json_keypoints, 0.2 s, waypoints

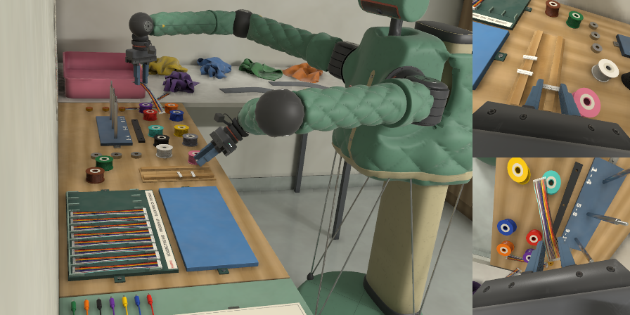R 797 -486 952, -2 3 -100, 85 53 0, 26. L 662 -32 819, 77 1 -64, 1 -100 -1, 32. Base. Camera 1079 1686 1545, -28 -89 -37, -96 27 9
{"right": {"points": [799.3, -490.1, 1072.1, 777.1, -498.6, 952.2, 816.1, -474.4, 952.1]}, "left": {"points": [570.2, -34.0, 896.6, 662.4, -58.1, 819.2, 661.7, -6.4, 819.5]}, "base": [0.0, 0.0, 0.000]}

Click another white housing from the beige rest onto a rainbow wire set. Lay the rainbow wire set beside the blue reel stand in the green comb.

{"right": {"points": [800.2, -421.1, 1070.8, 790.1, -427.4, 950.9, 801.9, -410.2, 950.8]}, "left": {"points": [571.0, -25.3, 919.7, 663.1, -33.5, 842.5, 662.8, -13.4, 842.6]}, "base": [0.0, 0.0, -0.001]}
